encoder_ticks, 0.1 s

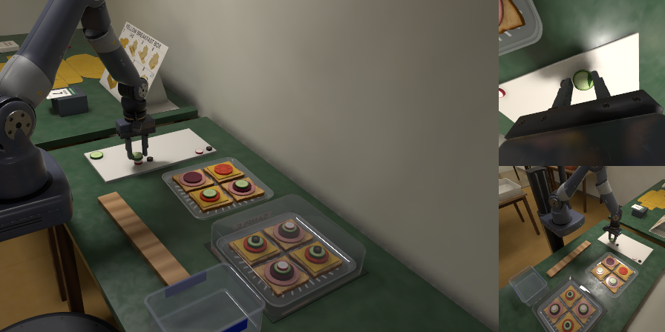R joints -27 53 95 0 32 118, 436 194 858, -1 0 -100, -100 3 1, 38. Torso joints 586. Base. Camera -27 -1044 1599, 51 69 -51, 83 -56 6
1740,2651,3133,2054,2410,3394,38,586,0,0,2048

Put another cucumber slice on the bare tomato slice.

1810,2672,3070,2048,2452,3328,38,586,0,0,2048
